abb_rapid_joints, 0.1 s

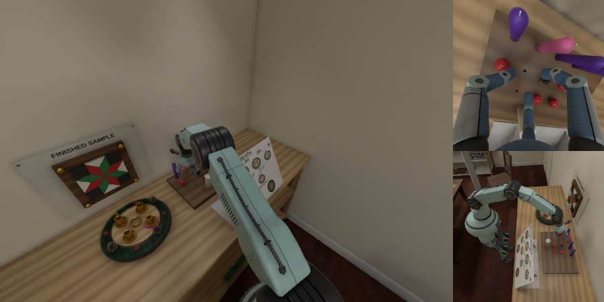R joints 16 57 61 0 40 81, 691 -210 112, 27 -10 -96, -13 -99 7, 48, tips 0 -32 147, 28 16 147, -27 16 146. Torso joints 315. Base. Camera 30 148 782, 56 -57 -60, -71 -70 0
MoveAbsJ [16.2,57.1,61.2,-0.3,40.4,81.2], vmax, fine, tool0;
g_MoveTo 47.8;
Set_thumb [0.0,-32.2,146.6];
Set_index [27.8,15.7,146.5];
Set_middle [-27.2,15.9,146.2];
Set_torso [314.9];
Set_base [0.0,0.0,0.0];

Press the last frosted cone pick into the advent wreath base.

MoveAbsJ [19.8,60.2,55.9,0.7,41.7,64.9], vmax, fine, tool0;
g_MoveTo 48.0;
Set_thumb [0.0,-32.7,146.5];
Set_index [27.7,15.8,146.6];
Set_middle [-27.3,16.0,146.1];
Set_base [0.0,-0.1,0.0];
